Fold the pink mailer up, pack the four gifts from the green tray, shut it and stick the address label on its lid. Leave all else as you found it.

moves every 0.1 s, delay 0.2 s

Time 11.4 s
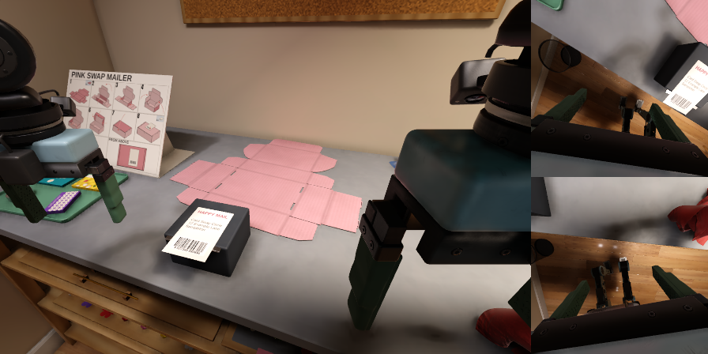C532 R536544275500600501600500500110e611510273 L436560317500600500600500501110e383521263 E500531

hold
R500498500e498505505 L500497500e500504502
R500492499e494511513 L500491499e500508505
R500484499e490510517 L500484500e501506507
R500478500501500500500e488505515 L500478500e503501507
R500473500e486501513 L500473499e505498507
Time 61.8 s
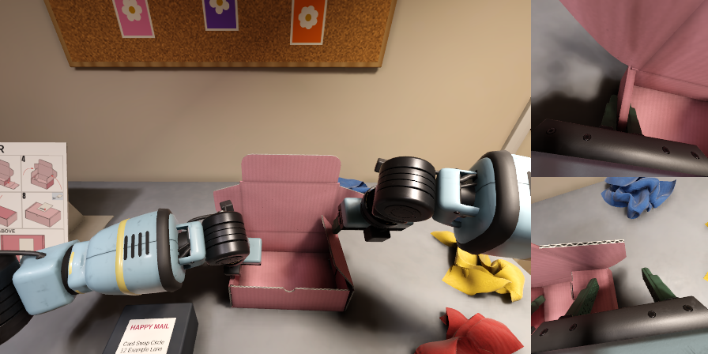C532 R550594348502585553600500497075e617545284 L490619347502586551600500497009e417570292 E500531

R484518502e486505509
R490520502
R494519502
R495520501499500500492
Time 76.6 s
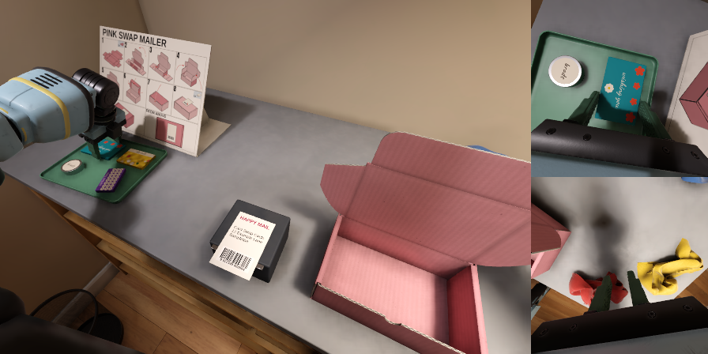C546 R631578282504600508591493541028e646539203 L387613389462591514535500594069e401551305 E514546

L510446493500501500497e488474493
L522460485500506500497
L532482478500511500497
L540496473500513500500
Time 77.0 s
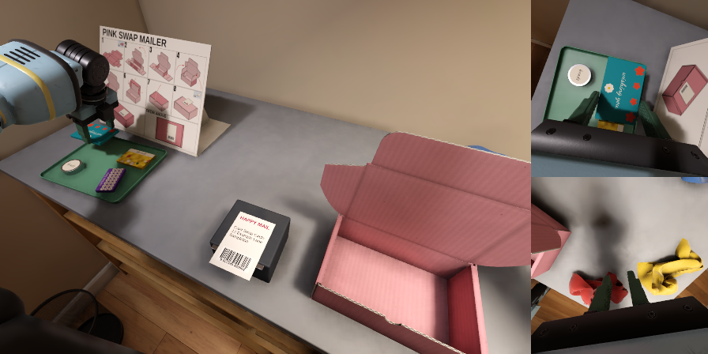C546 R631578282504600508591493541028e646539203 L389596388462591514535500594069e397544303 E514546

L548503468499515499500
L555507464499516499500e487500490
L558506462499517499500e491499492
L559502463499517500500e499499499
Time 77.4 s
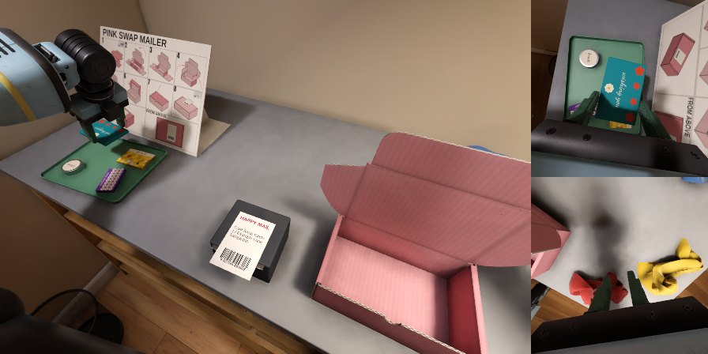C546 R631578282504600508591493541028e647539203 L406591376465591522552500585069e388542297 E514546

L560498464499517500500e505497504
L561496464499517500500e508498507
L562492465500517499497e514495511
L561493465499517499497
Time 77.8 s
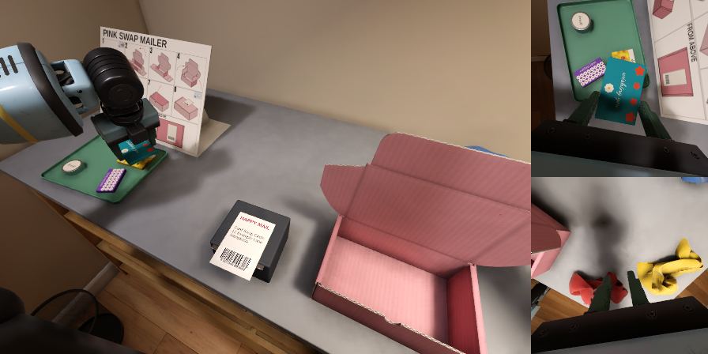C546 R631579282504600508591493541028e647539203 L430592360471591529572500570069e386542295 E514546

L561492465499517499497
L561493464499517500497
L561493463499517500497e533493520
L559495461499516500497e539492520
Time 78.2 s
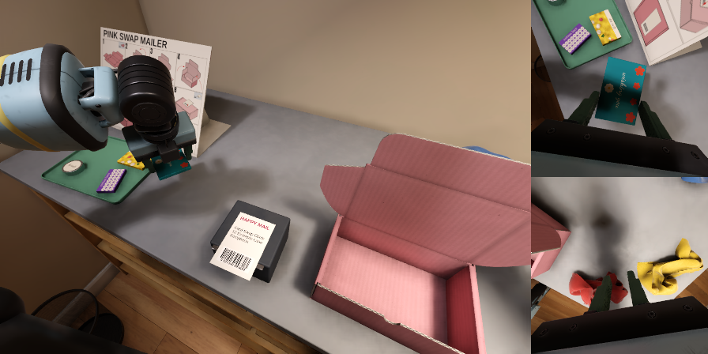C546 R631579282504600508591493541028e647539203 L456589345480591536587500550069e394540301 E514546

L557497460500516500497e542495519
Re500499500 L556498459500517499497e545494516
L556498459500517500497
L557497459500517500500
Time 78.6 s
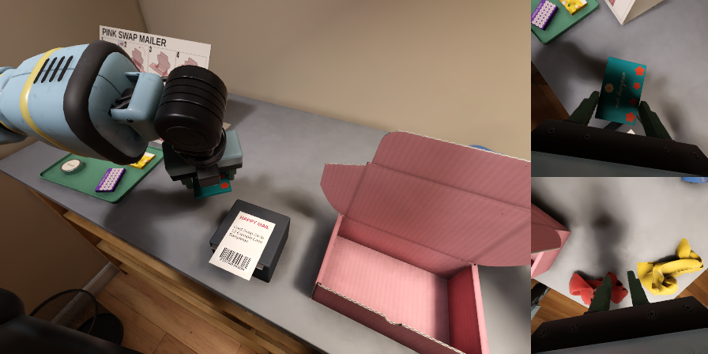C546 R631577281504600508591493541028e646538203 L484585326490591539597500524069e415535311 E514546

L556500458499517500500
L557498459499517499500e560496503
L560499462500517499500e561495499
L562499467500517500500e562498494
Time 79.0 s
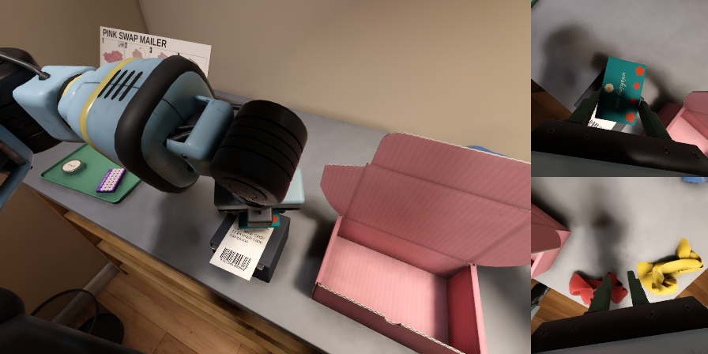C546 R631578282504600508591493541028e646539203 L506585310499591541600500502069e434536315 E514546

L564498472500517500500e558498490
L565500475500517499500e555500486
L565504477500517499500e552503483
L559516480500516499500e546509482
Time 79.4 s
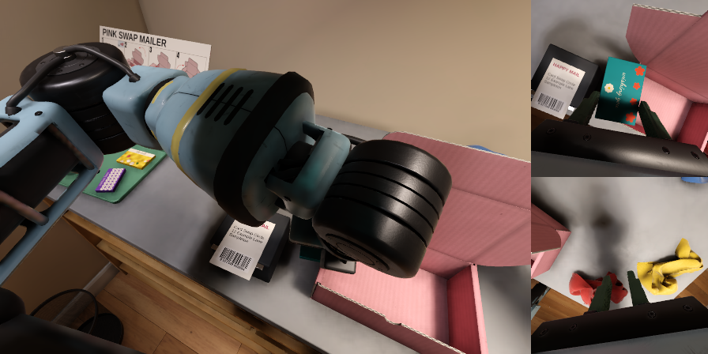C546 R631578282504600508591493541028e646539203 L536584294510592539596501473069e466534311 E514546

L541537487500510499500e531519487
L522553494500504499500e517528493
L507556499e508531497
L501547501e502526499
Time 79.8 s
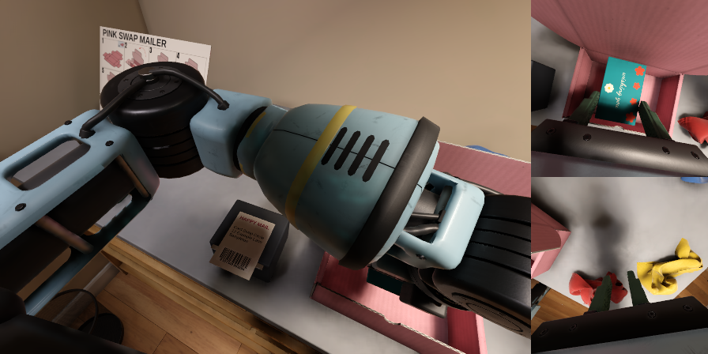C546 R631578282504600508591493541028e646539203 L556592287517592536590500457069e480538306 E514546

L499533501500501500497e500518499
L499520500500501500497
L499509500
hold
